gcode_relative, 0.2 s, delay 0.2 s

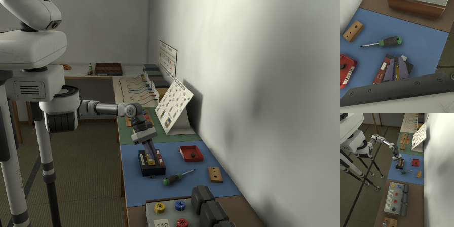R 594 97 101, 39 -44 -81, -76 -65 -1, 10. Base. Camera 491 -907 709, 16 92 -37, 99 -14 7

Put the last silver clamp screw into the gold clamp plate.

G91 G1 X0.0 Y0.6 Z-1.2 A0.0 B0.0 C0.0 S0.0
